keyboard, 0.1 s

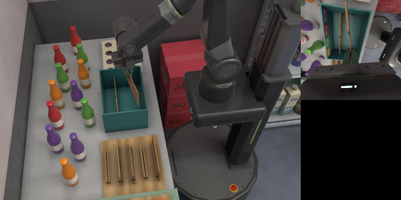R -90 1017 905, 0 100 0, 94 0 34, 2. Base. Camera 1238, 0 79 61, 100 0 0

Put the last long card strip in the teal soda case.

> f6 w1 q1 x2
